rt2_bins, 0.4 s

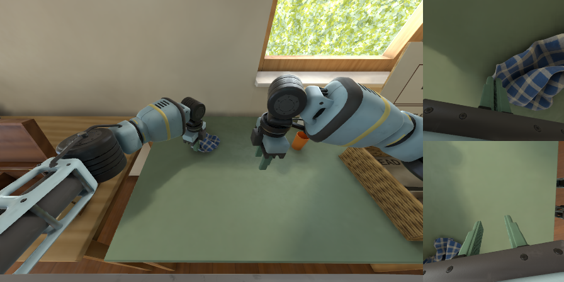R 459 -153 182, 0 0 -100, -100 -1 0, 40. L 634 70 46, 1 1 -100, 90 -44 0, 2. Base. Head 0 45. Camera 189 0 530, 71 0 -70, 0 -100 0

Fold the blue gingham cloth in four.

0 128 128 128 128 128 128 162 96 143 138 129 129 121 245 128 128 128 128 128
